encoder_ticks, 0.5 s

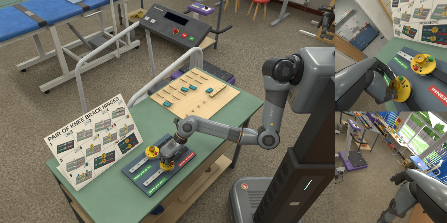R joints 86 79 -53 120 -102 99 -102, 472 -155 475, 0 -1 -100, 94 -34 0, 96, tips 17 -13 122, 29 106 123, 6 107 125, -18 107 121. L joints -32 -1 65 105 -3 -72 58, -73 671 87, 0 -1 -100, 56 -83 0, 11, tips 15 -26 123, 25 -64 124, 6 -44 71, -13 -41 63. Torso joints 770. Base. Camera -823 680 1142, 72 -1 -70, -1 -100 0
3028,2944,1447,3416,882,3178,885,96,17,-13,122,29,106,123,6,107,125,-18,107,121,1687,2038,2788,3243,2016,1233,2706,11,15,-26,123,25,-64,124,6,-44,71,-13,-41,63,770,0,0,2048

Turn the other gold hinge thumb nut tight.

3030,2941,1447,3415,882,3180,886,96,17,-13,122,29,106,124,6,107,125,-18,107,121,1385,2143,2663,3221,2668,1555,2017,0,19,-43,119,24,-48,118,6,-44,66,-13,-41,58,770,0,0,2048
